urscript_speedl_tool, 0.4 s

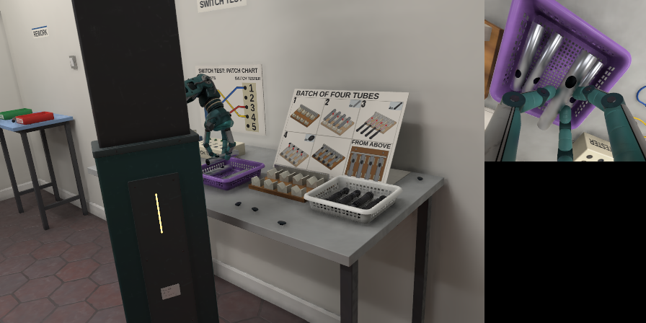R -99 375 1326, 0 100 0, -71 0 70, 27, tips 0 -25 153, 18 10 152, -18 10 152. Base. Camera 458, -2 29 96, 100 8 0

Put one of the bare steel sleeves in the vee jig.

speedl(in_tool([0.000, 0.000, 0.000, 0.00, 0.00, 0.00]), a=5)
rq_move(234)
set_thumb([0.000, 0.000, 0.000])
set_index([0.000, 0.000, 0.000])
set_middle([0.000, 0.000, 0.000])
set_base([-0.143, 0.000, 0.000])
